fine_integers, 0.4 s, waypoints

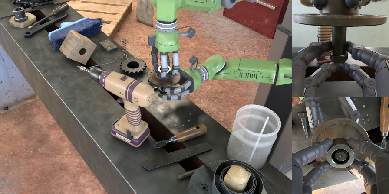R 563 -41 1055, 0 0 -100, 20 98 0, 20, tips 18 -18 146, 18 18 146, -18 19 146, -18 -17 146. L 564 -41 972, 99 10 3, 10 -99 -2, 12, tips 18 12 146, 18 -17 145, -18 -5 145, -18 5 145. Camera 994 608 1627, -37 -65 -66, -87 49 0
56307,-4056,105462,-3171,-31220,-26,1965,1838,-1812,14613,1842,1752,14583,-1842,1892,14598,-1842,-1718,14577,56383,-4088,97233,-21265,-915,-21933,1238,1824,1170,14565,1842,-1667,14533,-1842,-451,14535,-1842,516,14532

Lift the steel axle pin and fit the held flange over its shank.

56216,-3972,102889,-3172,-31232,-46,415,1700,342,13680,2142,-1330,12983,-1542,-1408,12899,-1542,1382,12977,56349,-4090,97301,-21256,-911,-21938,0,1843,-897,13501,1842,1446,12884,-1842,2561,12519,-1842,-2484,12586
